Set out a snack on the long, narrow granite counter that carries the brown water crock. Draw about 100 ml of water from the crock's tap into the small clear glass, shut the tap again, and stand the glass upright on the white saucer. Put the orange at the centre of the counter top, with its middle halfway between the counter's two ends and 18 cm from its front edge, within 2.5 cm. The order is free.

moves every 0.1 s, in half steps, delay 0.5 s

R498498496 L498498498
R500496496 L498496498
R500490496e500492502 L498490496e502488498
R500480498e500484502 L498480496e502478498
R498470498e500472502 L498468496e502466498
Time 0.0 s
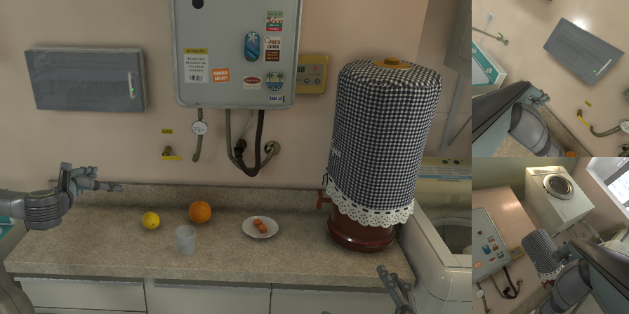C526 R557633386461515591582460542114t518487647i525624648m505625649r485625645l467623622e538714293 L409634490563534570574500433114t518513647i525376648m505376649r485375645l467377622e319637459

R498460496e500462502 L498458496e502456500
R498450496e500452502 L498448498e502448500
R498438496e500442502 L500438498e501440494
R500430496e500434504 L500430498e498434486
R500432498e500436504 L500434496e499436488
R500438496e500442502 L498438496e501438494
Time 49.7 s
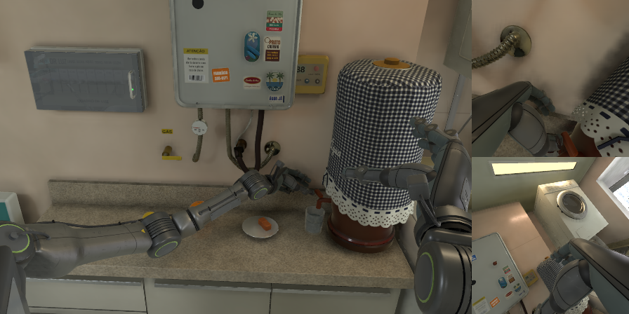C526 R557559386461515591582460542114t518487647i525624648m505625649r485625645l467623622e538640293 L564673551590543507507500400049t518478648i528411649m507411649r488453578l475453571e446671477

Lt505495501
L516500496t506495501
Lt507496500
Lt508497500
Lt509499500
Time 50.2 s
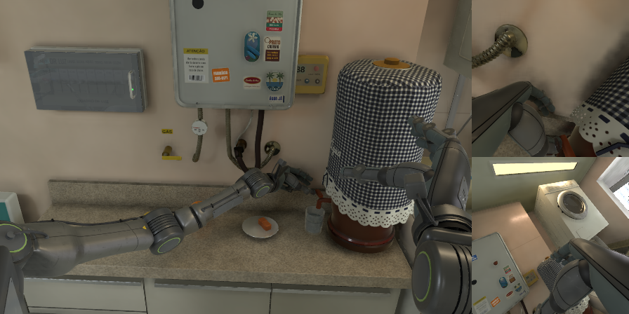C526 R556559386461515591582460542114t518487647i525624648m505625649r485625645l467623622e538640293 L566673552590544507507500400052t514481648i528411649m507411649r488453578l475453571e449667477

Lt510500501
R502500498 L503498496t510505501i500497500m500497500
L495498493t511511501i500493500m500494500
L485498490500496500500t511517501i500490500m500491500
L476498483500498504500t510522501i500490500m500490500
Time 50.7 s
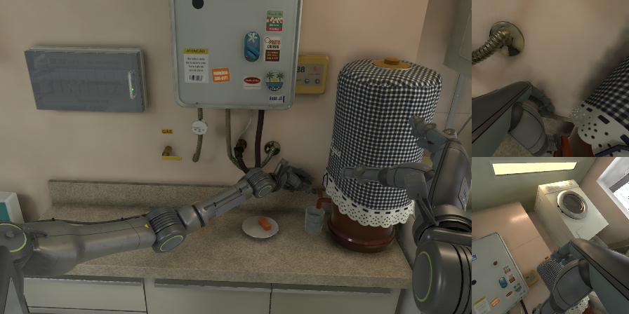C526 R557559386461515591582460542114t518487647i525624648m505625649r485625645l467623622e538640293 L567673552590544506507500400046t514475647i528411649m507411649r488453578l475453571e450666476

L477500473499502510500t508526500i500490500m500489500
L484506466500506516500t505524498i500491500m500491500
R497498494 L491514461499510522500t501516498
R496498498 L493518463499512524500t494499500
L495520462499512526500t492491501
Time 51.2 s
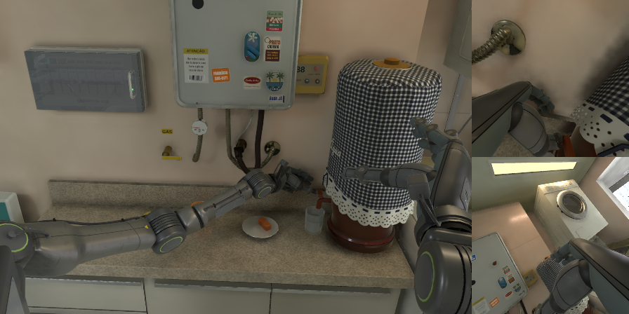C526 R558559386461515591582460542114t518487647i525624648m505625649r485625645l467623622e538640293 L566674552589545507508500400060t521481648i528403649m507403649r488453578l475453571e447669477

L497520462499512526500t493490501
L503522461501512526500
R499498494 L509528461501512524500t499497500
L514536468500508518500
L515544476499506512500
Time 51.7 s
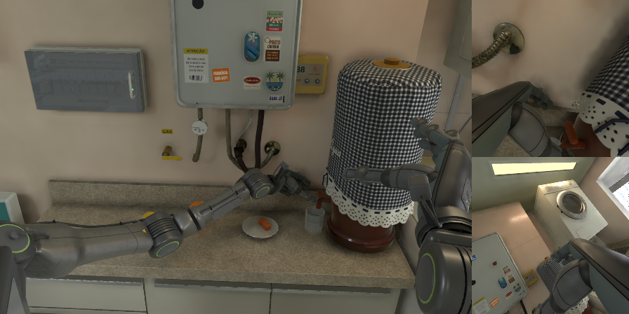C526 R557559385461515591582460542114t518487647i525624648m505625649r485625645l467623622e538640293 L563677546583555503503501400094t523504647i528392649m508393649r488453578l475453571e446671477

L516550486
L515554492
L515550494t500496500i500503500m500503500
L513542494t500492500i500507500m500507500
L509528495t500490500i500510500m500510500
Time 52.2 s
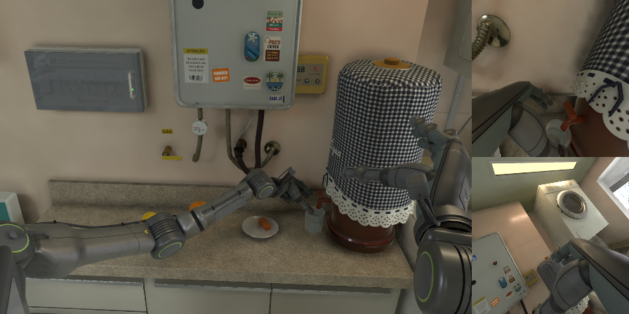C526 R557559386461515591582460542114t518487647i525624648m505625649r485625645l467623622e538640293 L564684539573568497496501400086t518496648i528392649m508393649r488453578l475453571e449671474

L503514496t500489500i500510500m500511500
Lt500489500i500510500m500511500
Lt500490500i500511500m500511500
Lt499500500i500501500m500501499
Lt500492499i500501499m500502498r500499498l500500498
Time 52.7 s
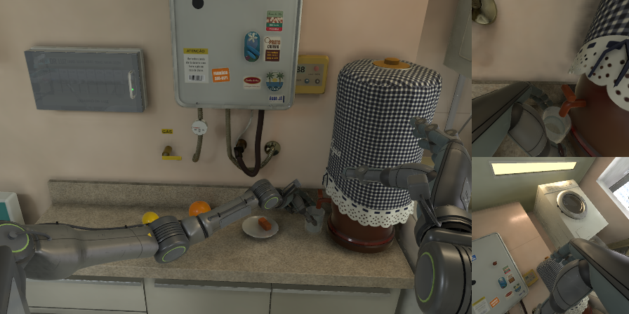C526 R557559386461515591582460542114t518487647i525624648m505625649r485625645l467623622e538639293 L568694538572569496494500400075t518491648i528397649m508398649r488453578l475453571e452671471

Lt500485498i500504499m500504498r500500496l500500497
Lt501484498i499507499m500507498l501500497
L498496498t501484498i499510499m500510498r500500497l501499497
Lr500500497l501499497
Lr500500497l500499497
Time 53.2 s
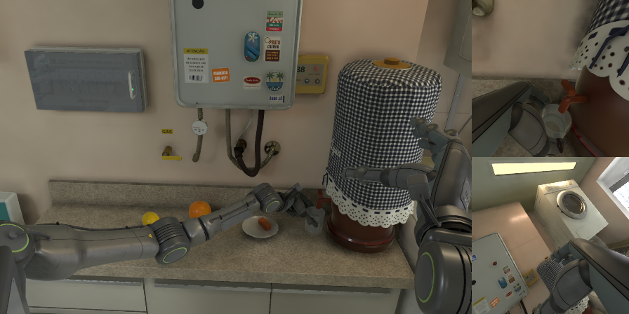C526 R557559386461515591582460542114t518487647i525624648m505625649r485625645l467623622e538639293 L568696538572569496494500400060t518485648i528406649m508407649r488453578l475453571e453671471

Lr500499497l500500497
Lr500499497l500499497
hold
Lt500483498r500499497l500499498
L494490497
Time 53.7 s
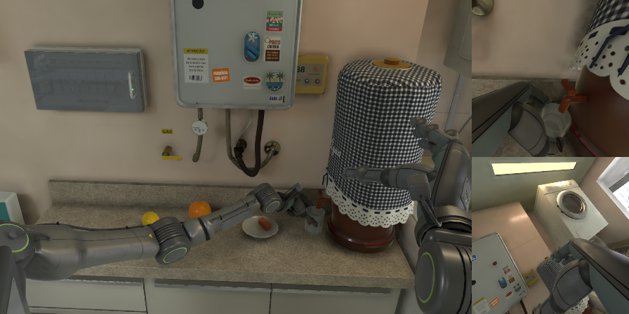C526 R557559386461515591582460542114t518487647i525624648m505625649r485625645l467623622e538640293 L568696538572569496494500400058t518482648i528406649m508407649r488452573l475452566e453671471

L489486495
L473484493t501483498r499498499l500499499
L456484489
L438486485
L427484483500502500500
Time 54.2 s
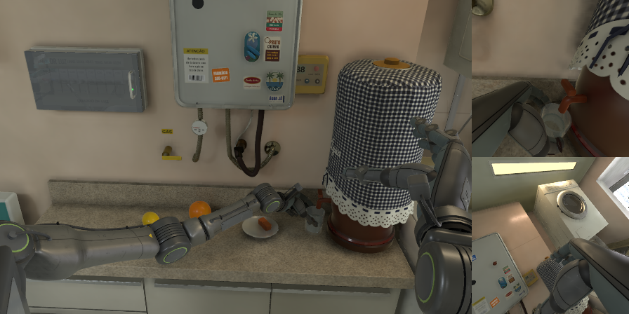C526 R557559386461515591582460542114t518487647i525624648m505625649r485625645l467623622e538639293 L568696538572569496495500400058t518482648i528406649m508407649r488451568l474451562e453671471

L419472481500508500500
L415460480500512500500
L411448482500518500500
L407448483500520500500
L400456488498518500500
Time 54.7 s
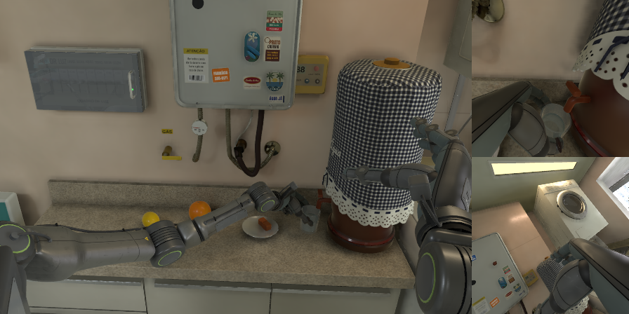C526 R557559386461515591582460542114t518487647i525624648m505625649r485625645l467623622e538639293 L562694536572569497495501400058t517483648i528406649m508407649r488449567l474450561e444679474

L392468491498516500500t503483498m499508499
L389482495498512500500
L387490499500512500500
L397496500
L410496503500508500500
